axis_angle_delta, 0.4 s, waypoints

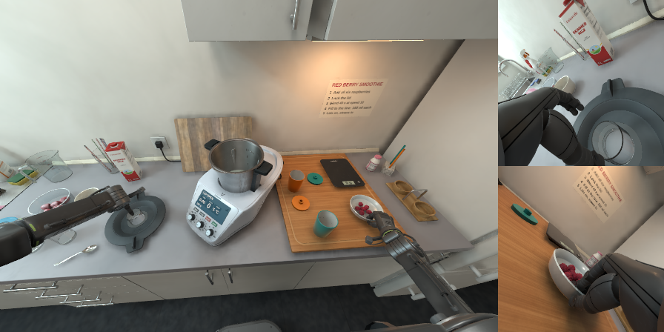R 433 -570 48, 43 -19 -88, 81 -34 47, 2, tips 13 30 105, 18 45 106, 3 46 106, -10 54 102, -24 49 92. L 582 457 100, 5 6 -100, -64 -77 -8, 68, tips 13 1 104, 20 -79 106, 5 -80 105, -8 -34 55, -18 -33 50. Base. Head -7 43. Camera 135 -10 708, 72 -9 -68, -12 -99 0

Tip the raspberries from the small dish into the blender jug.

right position: 0.0 0.0 -0.2; rotation: 0.92 0.32 -0.24 0.2; gripper: 0.0; thumb: 0.5 3.6 -2.1; index: -0.3 -2.1 -1.0; middle: 0.1 -0.8 -0.5; ring: 0.0 -0.5 -0.1; little: 0.1 -0.8 0.0
left position: 0.0 0.0 0.0; thumb: 0.0 0.0 0.0; index: 0.0 0.0 0.0; middle: 0.0 0.0 0.0; ring: 0.0 0.0 -0.1; little: 0.0 0.0 0.0
base: 0.0 0.0 0.0
head: 0.1 0.0
